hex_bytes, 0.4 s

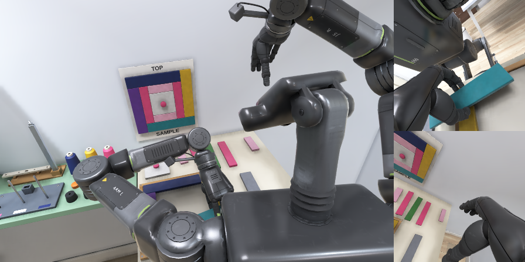R 162 227 619, 0 100 0, -3 0 100, 96, tips 15 -12 123, 21 106 124, 4 106 125, -13 107 122, -28 104 102. L 16 579 438, 6 99 -11, -40 13 91, 40, tips 15 -19 124, 24 -74 125, 6 -74 125, -10 -43 56, -22 -42 51. Base. Camera 640, -4 55 84, 100 7 0

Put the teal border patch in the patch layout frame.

8077FB7FE800800800000800800800800800800800800800800800800800800800ADF7BF8AC82884A9FFBD4800800800800800800800800800800800800800800800800800800
